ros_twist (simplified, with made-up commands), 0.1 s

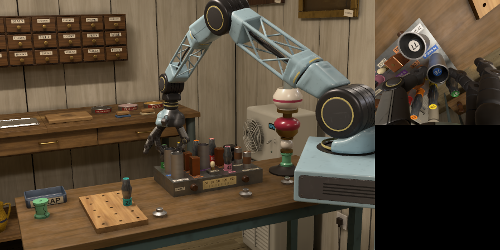R 752 -426 153, 5 2 -100, 100 2 5, 42, tips 0 -33 174, 30 95 176, 0 32 177, -30 108 170. Base. Camera 44 1346 669, 33 -92 -21, -94 -33 -3

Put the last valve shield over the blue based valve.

twist: {linear: {x: 0.000, y: 0.000, z: 0.013}, angular: {x: 0.00, y: 0.00, z: 0.00}}
gripper: {position: 0.039}
thumb: {thumb_x: 0.000, thumb_y: -0.226, thumb_z: 0.075}
index: {index_x: 0.000, index_y: 0.000, index_z: 0.000}
middle: {middle_x: 0.000, middle_y: 0.356, middle_z: 0.152}
ring: {ring_x: 0.000, ring_y: 0.000, ring_z: 0.000}
cmd_vel: {linear: {x: 0.000, y: 0.000}, angular: {z: 0.00}}
